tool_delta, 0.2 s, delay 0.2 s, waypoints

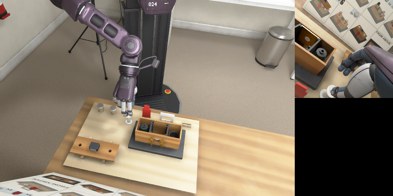R -35 548 468, 6 100 -2, -25 -1 -97, 30, tips 12 18 105, 20 61 106, 6 61 105, -8 34 56, -18 33 50. Camera 649, 3 73 69, 100 -4 0

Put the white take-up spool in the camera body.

R490494509501493498499t500500500i500501500m500500500l501500500
